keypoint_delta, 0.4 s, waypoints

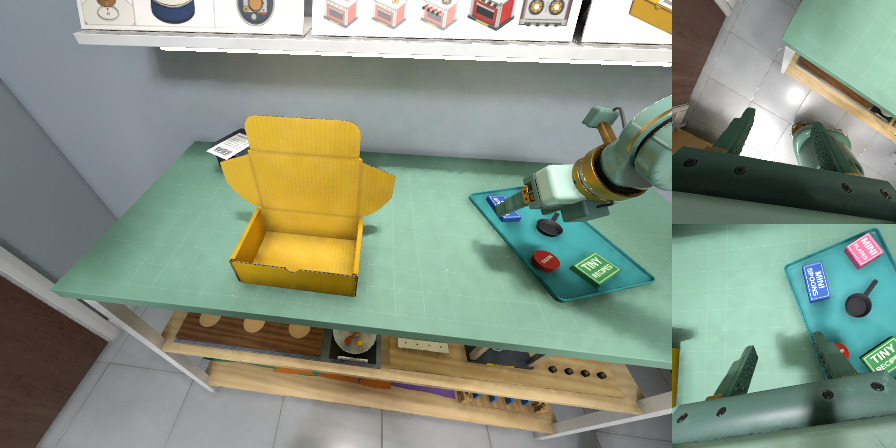R 323 307 335, -4 87 50, 100 1 6, 70. L -477 306 134, -5 98 20, 98 1 20, 70. Base. Head -11 46. Camera 437, 0 72 70, 100 0 0

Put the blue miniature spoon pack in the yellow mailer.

R499500500500499500500499500 L499500500501501500501501500 B502489519
